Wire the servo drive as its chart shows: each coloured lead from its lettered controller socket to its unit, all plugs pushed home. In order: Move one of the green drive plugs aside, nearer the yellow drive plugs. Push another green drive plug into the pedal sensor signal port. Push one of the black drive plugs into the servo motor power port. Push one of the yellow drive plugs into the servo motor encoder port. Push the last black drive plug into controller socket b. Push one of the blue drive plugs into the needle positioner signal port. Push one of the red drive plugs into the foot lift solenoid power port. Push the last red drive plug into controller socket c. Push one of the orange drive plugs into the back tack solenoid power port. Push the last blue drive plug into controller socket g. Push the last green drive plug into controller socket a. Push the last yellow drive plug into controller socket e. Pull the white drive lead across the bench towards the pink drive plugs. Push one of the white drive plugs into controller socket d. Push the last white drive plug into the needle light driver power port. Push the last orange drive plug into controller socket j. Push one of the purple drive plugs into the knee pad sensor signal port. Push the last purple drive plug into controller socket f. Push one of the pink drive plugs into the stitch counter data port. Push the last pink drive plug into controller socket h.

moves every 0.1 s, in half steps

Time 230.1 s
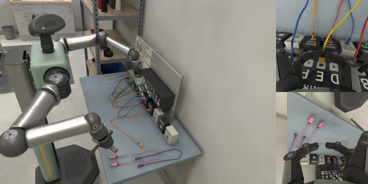C535 R478716419515592535419492558016t500482629i523601631m500516630r477602629e401643362 L525708544523597499462510592000t500511629i523398630m500493630r477396628e447625583

L505498503
L504498505
L504498505
L507498505
L507498505
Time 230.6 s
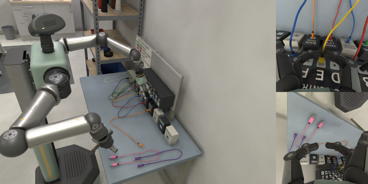C535 R478716419515592535419492558016t500482629i523601631m500516630r477602629e401643362 L527708545523597499462510592000t500511629i523398630m500493630r477396628e448625581

L507498505
L507498505
L507498507
L507498507
L510496507
